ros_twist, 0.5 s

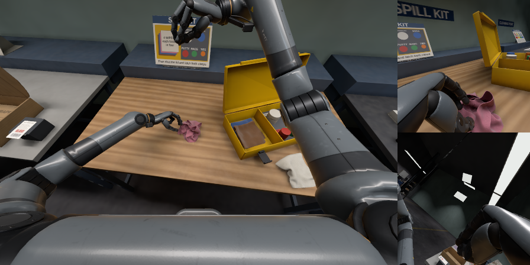R 575 59 494, -23 70 -68, -21 64 74, 0, tips 14 38 123, 24 48 124, 6 50 124, -13 41 62. L 559 114 88, -12 -60 -79, -87 44 -20, 24, tips 17 -27 124, 25 -67 125, 6 -67 125, -13 -40 67. Base. Head 0 55. Camera 122 0 655, 57 0 -82, 0 -100 0

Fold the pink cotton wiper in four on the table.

right_twist: {linear: {x: 0.000, y: 0.000, z: 0.000}, angular: {x: 0.00, y: 0.00, z: 0.00}}
right_gripper: {position: 0.000}
right_thumb: {thumb_x: 0.000, thumb_y: 0.000, thumb_z: 0.000}
right_index: {index_x: 0.000, index_y: 0.000, index_z: 0.000}
right_middle: {middle_x: 0.000, middle_y: 0.000, middle_z: 0.000}
right_ring: {ring_x: 0.000, ring_y: 0.000, ring_z: 0.000}
left_twist: {linear: {x: 0.011, y: -0.005, z: 0.031}, angular: {x: 0.09, y: -0.37, z: -0.24}}
left_gripper: {position: 0.024}
left_thumb: {thumb_x: 0.000, thumb_y: 0.000, thumb_z: 0.000}
left_index: {index_x: 0.000, index_y: 0.000, index_z: 0.000}
left_middle: {middle_x: 0.000, middle_y: 0.000, middle_z: 0.000}
left_ring: {ring_x: 0.000, ring_y: 0.000, ring_z: 0.000}
cmd_vel: {linear: {x: 0.000, y: 0.000}, angular: {z: 0.000}}
head: {pan: 0.00, tilt: 0.00}
